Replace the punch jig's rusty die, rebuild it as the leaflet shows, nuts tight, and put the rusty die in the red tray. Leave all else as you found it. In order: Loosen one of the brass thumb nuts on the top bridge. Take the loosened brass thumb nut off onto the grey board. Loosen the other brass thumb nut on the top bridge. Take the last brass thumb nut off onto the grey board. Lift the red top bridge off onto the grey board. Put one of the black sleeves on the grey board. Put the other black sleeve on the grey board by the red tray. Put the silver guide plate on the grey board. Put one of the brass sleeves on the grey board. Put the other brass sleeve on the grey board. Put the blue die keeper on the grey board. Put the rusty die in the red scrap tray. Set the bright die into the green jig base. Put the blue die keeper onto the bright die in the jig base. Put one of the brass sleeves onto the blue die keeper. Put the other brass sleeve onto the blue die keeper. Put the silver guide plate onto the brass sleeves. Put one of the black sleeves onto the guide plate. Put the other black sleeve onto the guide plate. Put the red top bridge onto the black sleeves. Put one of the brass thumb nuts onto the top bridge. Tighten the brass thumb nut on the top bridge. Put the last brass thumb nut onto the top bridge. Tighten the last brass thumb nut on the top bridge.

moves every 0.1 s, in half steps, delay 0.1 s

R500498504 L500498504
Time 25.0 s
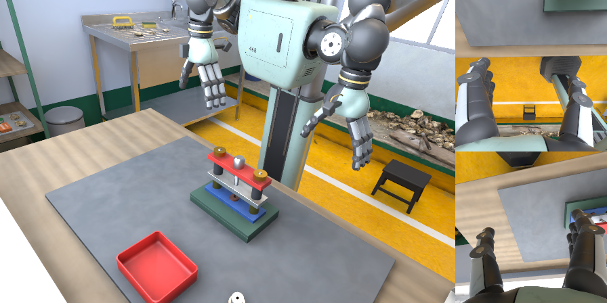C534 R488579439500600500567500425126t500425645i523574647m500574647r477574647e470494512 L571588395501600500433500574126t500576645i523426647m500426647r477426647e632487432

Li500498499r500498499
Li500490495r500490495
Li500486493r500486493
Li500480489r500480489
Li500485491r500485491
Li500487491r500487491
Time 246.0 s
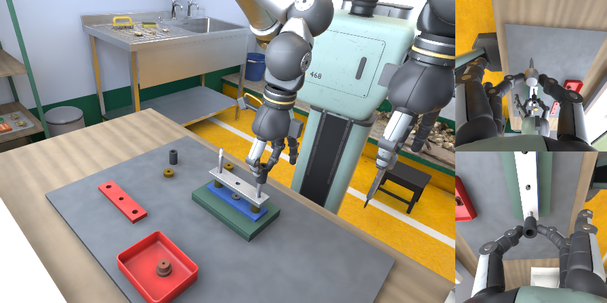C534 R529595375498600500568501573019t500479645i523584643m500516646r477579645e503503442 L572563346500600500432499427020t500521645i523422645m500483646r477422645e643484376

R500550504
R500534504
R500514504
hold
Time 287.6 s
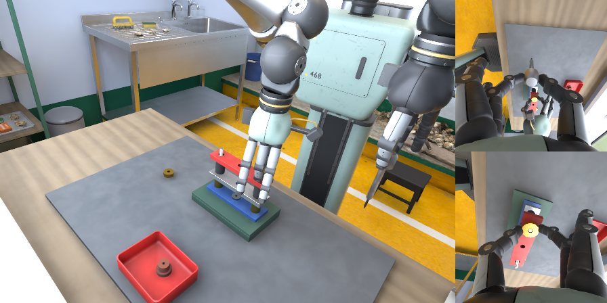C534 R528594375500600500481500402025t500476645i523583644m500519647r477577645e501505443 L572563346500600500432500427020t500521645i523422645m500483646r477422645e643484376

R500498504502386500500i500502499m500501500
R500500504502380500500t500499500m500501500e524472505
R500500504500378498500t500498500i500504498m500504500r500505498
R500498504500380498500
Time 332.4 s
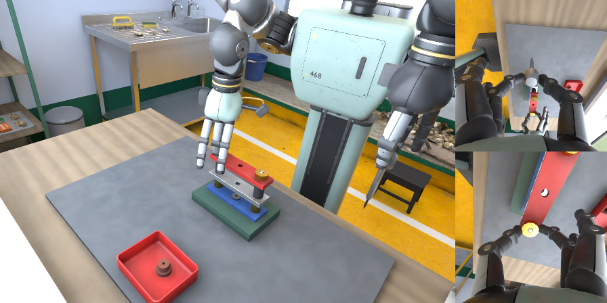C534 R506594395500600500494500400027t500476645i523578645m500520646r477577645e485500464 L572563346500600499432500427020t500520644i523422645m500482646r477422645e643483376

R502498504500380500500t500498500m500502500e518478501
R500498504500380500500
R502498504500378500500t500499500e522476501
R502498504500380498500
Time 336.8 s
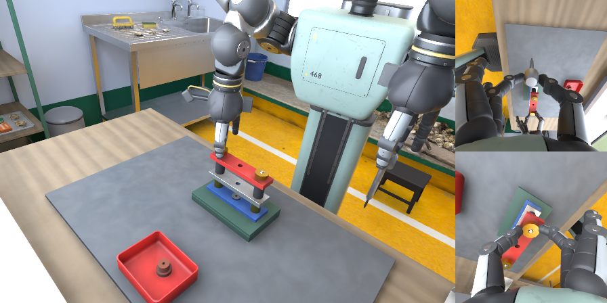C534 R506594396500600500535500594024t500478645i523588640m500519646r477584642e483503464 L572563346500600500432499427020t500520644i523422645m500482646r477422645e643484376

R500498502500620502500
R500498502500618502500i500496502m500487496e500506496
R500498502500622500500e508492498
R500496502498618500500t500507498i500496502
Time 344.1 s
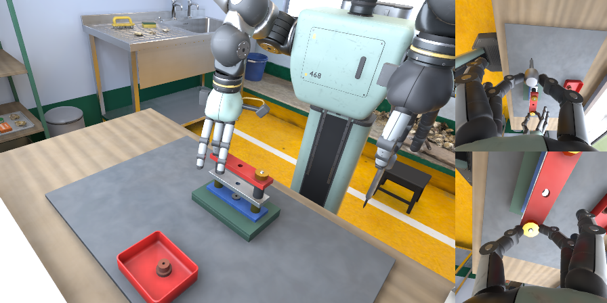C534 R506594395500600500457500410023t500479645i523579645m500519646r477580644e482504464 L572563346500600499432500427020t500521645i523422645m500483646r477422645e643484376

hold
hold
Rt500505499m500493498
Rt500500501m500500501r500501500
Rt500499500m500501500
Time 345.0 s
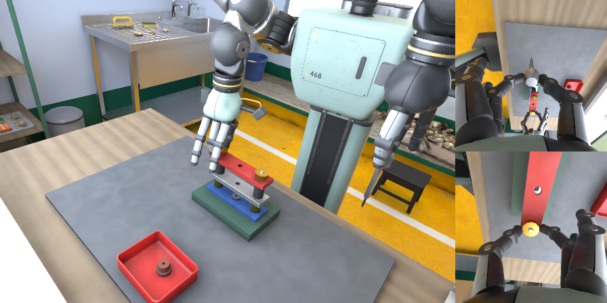C534 R506592396500600500453500412027t500476645i523579645m500521646r477579645e483502465 L567562350500600500432500427020t500521645i523422645m500483646r477422645e639483376

R465468556t500492500i500512493m500508500r500510494e489474557 L419494562
R454472571t500490500i500517490m500511500r500513493e476486571 L415496565
R448476577i500517489r500514492 L413496563
R444478581i500511492r500512492 L415498563502498500500
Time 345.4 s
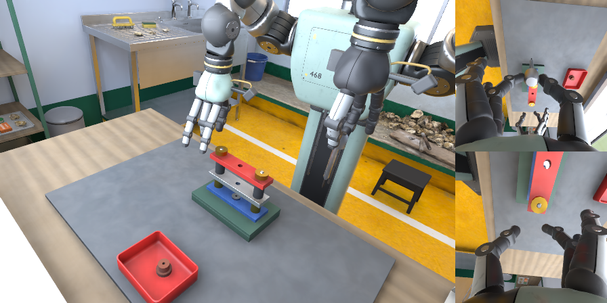C534 R498586407500600499453500412043t500469645i523592638m500529647r477589640e478498481 L551562361500600499432499427020t500521645i523422645m500483646r477422645e624482380

R446480581i500506495e489488585 L417502561e420500534
R446482581e497484584 L417504561e422498544
R450482579i500504496r500504496 L419506561e422506542
R458486566r500504496 L421514560e422518534
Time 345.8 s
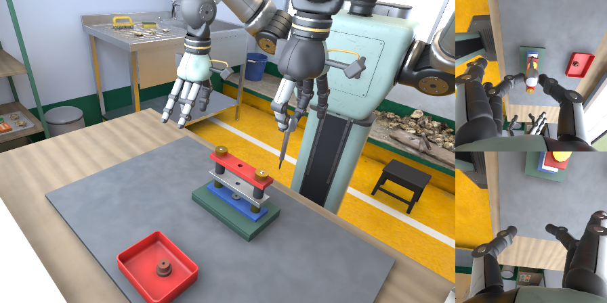C534 R485582427500600499453500412049t500466645i523598633m500533646r477598633e476497500 L530563376501600500432500426020t500521645i523422645m500483646r477422645e607483388

R469490550i500504496 L427522552e428524530
R485494525i500502498r500507494 L450526535
L471526522
Rr500504496 L492516508
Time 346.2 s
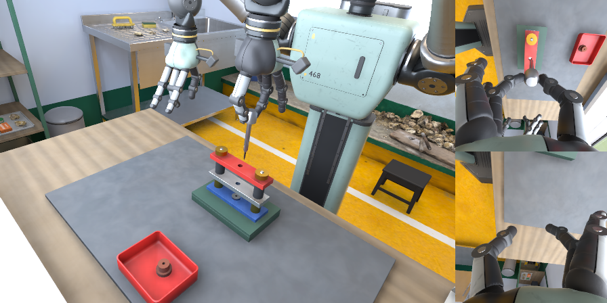C534 R480581434501600500453500412050t500466645i523597634m500533646r477601631e475499507 L518569385501600500432500426020t500521645i523422645m500483646r477422645e596487393

Rr500502498
hold
hold
hold
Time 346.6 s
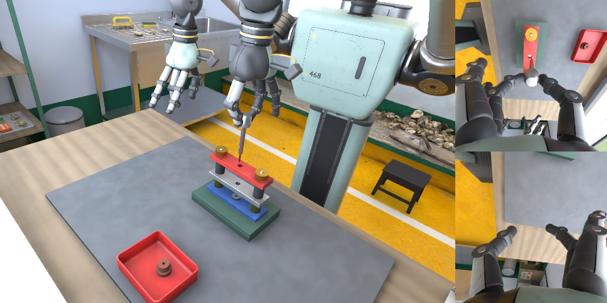C534 R480581433500600500453500412050t500466645i523596635m500533646r477603629e475498507 L518569385500600500432500426020t500521645i523422645m500483646r477422645e595487392

hold
L506498498
R504498498
hold
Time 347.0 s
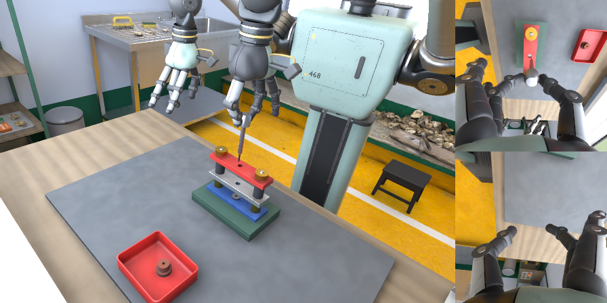C534 R480581433500600500453500412050t500466645i523596635m500533646r477603629e475498507 L518569385500600500432500426020t500521645i523422645m500483646r477422645e596487392

hold
hold
L506510506
L509522510
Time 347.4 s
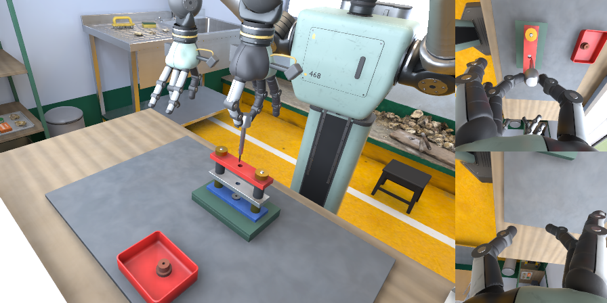C534 R480581433500600500453500412050t500466645i523596635m500533646r477603629e475498506 L518570385500600500432500426020t500521645i523422645m500483646r477422645e596488392

L508534506
L504540502500500500500
L502544502
L502548502
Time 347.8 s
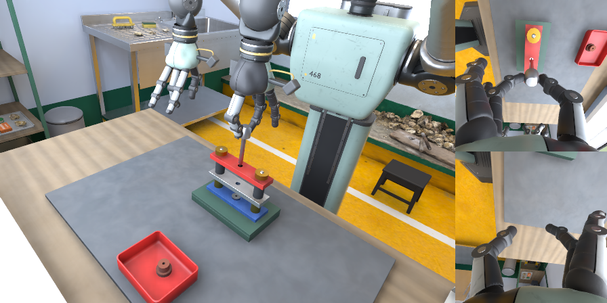C534 R480581433500600500453500412050t500466645i523596635m500533646r477603629e475498506 L518579386500600500432500426020t500521645i523422645m500483646r477422645e595492388

L504552500
L504554500
L504546500
L504536500
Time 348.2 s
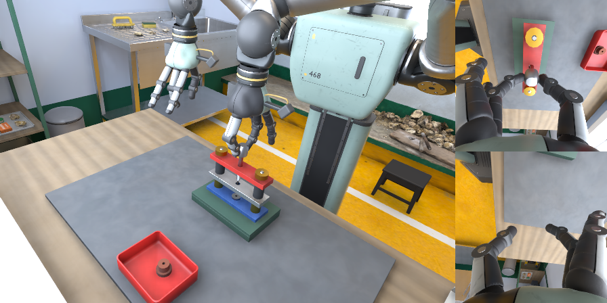C534 R480581433500600500453500412050t500466645i523596635m500533646r477603629e475498507 L518592385500600500432500426020t500521645i523422645m500483646r477422645e593497383

L502528502
L504526502
L504514502
hold
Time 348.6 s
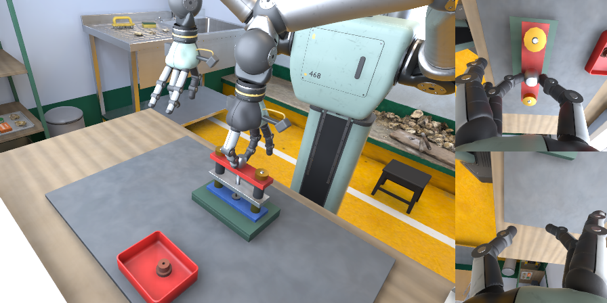C534 R480581433500600500453500412050t500466645i523596635m500533646r477603629e475498507 L518596386500600500432500426020t500521645i523422645m500483646r477422645e592500381

hold
L502500500t500490497m500514495
Lt500497499m500505498
Lt500501500m500501500
L504498500m500499500
L508484498t500501500
L518468493t500501500
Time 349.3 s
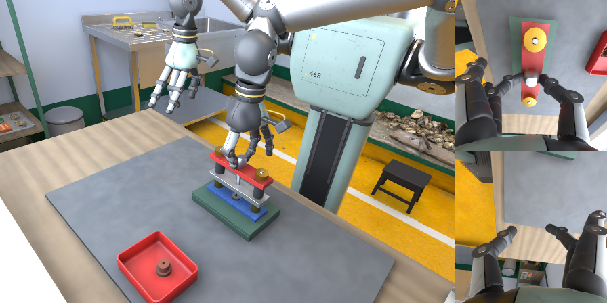C534 R480581433500600500453500412050t500466645i523596635m500533646r477603629e475498506 L519596386500600500432500426024t500522645i523422645m500481647r477422645e592499382

L541456480t500503500m500498500
L566452464t500507500i500492496m500493500r500492496e561466485
L582452453t500510500i500486493m500489500r500486493e575464480
L589454449t500512500i500486492m500488500r500486492e581470478
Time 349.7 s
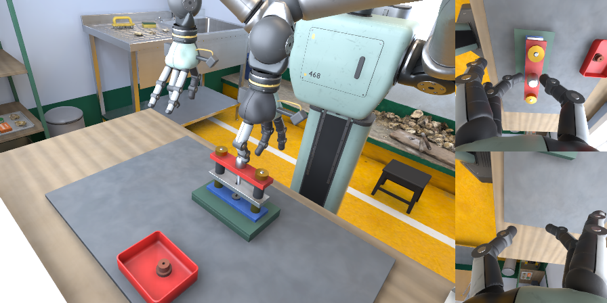C534 R480581433500600500453500412050t500466645i523596635m500533646r477603629e475498507 L528587380500600500432500426031t500526645i523419643m500477646r477419643e606492378

L591460449t500513500i500487491m500487500r500487491e583476479
L591462447t500509500i500488491r500488491
L589462449
L589464449i500494495r500494495
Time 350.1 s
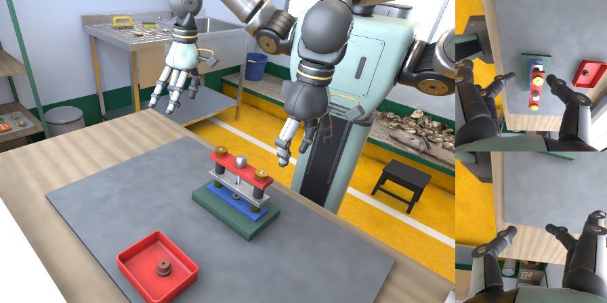C534 R480581433500600500453500412050t500466645i523596635m500533646r477603629e475498507 L550577367500600500432500426057t500538645i523400632m500463647r477400632e625488374

L578470456
L560478467i500498498r500498498
L533488482
L512496495
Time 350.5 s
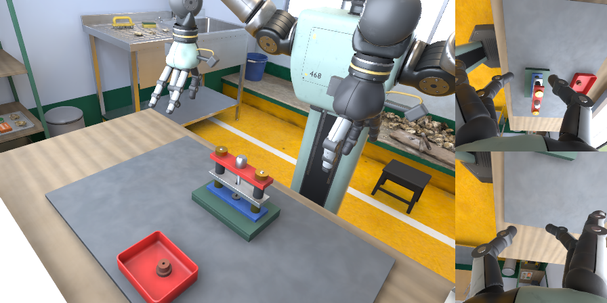C534 R480581433500600500453500412050t500466645i523596635m500533646r477603629e475498507 L562572359500600500432500426059t500539645i523398629m500463646r477398629e637486373

hold
hold
L502498502
hold
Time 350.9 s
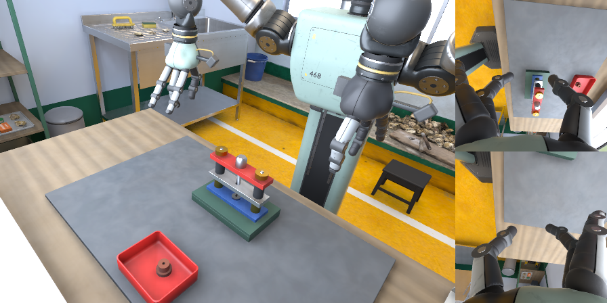C534 R480581433500600500453500412050t500466645i523596635m500533646r477603629e475498507 L562572359500600500432500426059t500539645i523398629m500463646r477398629e637486373

hold
hold
hold
hold
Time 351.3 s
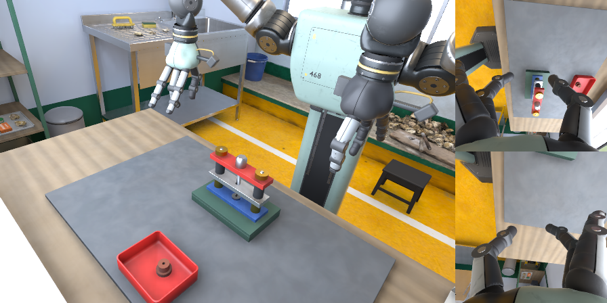C534 R480581433500600500453500412050t500466645i523596635m500533646r477603629e475498507 L562572359500600500432500426059t500539645i523398629m500463646r477398629e637486373

hold
hold
hold
hold
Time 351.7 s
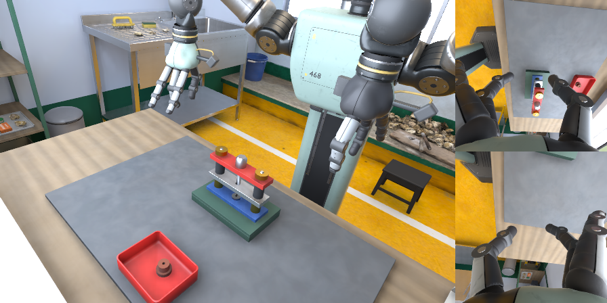C534 R480581433500600500453500412050t500466645i523596635m500533646r477603629e475498507 L562572359500600500432500426059t500539645i523398629m500463646r477398629e637486373

done
